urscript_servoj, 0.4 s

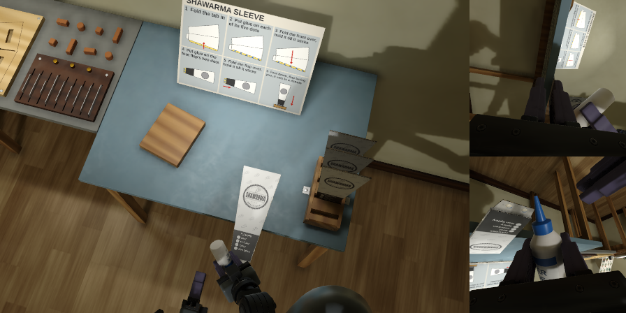R joints -20 -5 -45 109 30 -46 -27, 365 85 838, 62 36 -70, -50 87 0, 39. L joints -6 30 -76 75 69 19 -47, 336 161 750, 96 -28 0, 0 1 100, 13. Torso joints 456. Base. Camera 205 60 2091, 35 -1 -94, -3 -100 0
servoj([-0.3473, -0.0887, -0.7860, 1.9094, 0.5317, -0.7950, -0.4764]) # right
rq_move(150) # right
servoj([-0.1015, 0.5313, -1.3202, 1.3122, 1.1966, 0.3317, -0.8230]) # left
rq_move(220) # left
set_torso([0.456])
set_base([0.000, 0.000, 0.0000])

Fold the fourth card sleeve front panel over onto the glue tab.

servoj([-0.1410, -0.0111, -0.8217, 1.8934, 0.5939, -0.9622, -0.7374]) # right
rq_move(252) # right
servoj([-0.1018, 0.5234, -1.3209, 1.3089, 1.1965, 0.3321, -0.8274]) # left
rq_move(201) # left
